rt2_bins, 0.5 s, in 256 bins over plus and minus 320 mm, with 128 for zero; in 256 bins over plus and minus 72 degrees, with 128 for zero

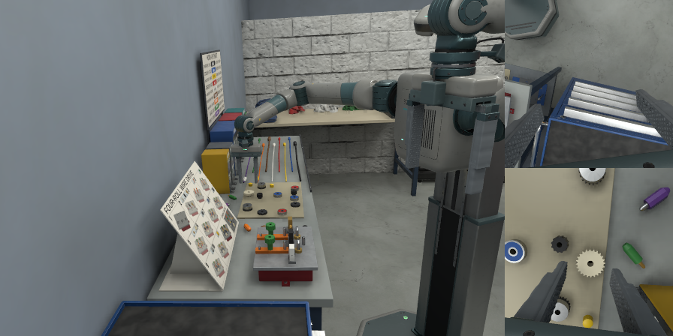R 565 -534 86, -1 1 -100, 89 -45 -1, 60. L 510 490 449, 0 0 -100, 0 100 0, 128. Base. Camera 994 969 684, -27 -91 -33, -95 30 -5

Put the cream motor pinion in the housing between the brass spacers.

0 128 126 127 128 128 128 136 128 128 128 128 128 128 0 128 128 128
